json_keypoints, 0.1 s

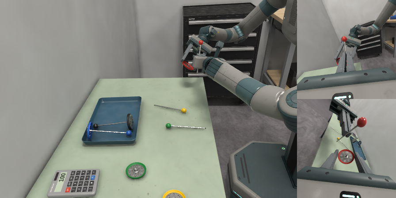R 552 20 124, 33 88 -34, 81 -9 57, 66. L 503 62 178, 25 -95 -18, -96 -22 -19, 4. Camera 508 1147 609, 20 -83 -52, -98 -19 -7
{"right": {"points": [512.1, -85.3, 164.4, 516.8, 24.1, 99.0, 587.0, 16.7, 148.5]}, "left": {"points": [472.5, 175.8, 199.2, 491.4, 59.1, 175.5, 514.1, 64.3, 180.0]}}

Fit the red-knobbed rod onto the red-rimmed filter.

{"right": {"points": [512.1, -85.3, 164.6, 520.9, 23.7, 102.1, 583.0, 17.1, 145.9]}, "left": {"points": [465.1, 166.0, 195.3, 480.5, 46.6, 193.3, 498.5, 50.5, 200.9]}}
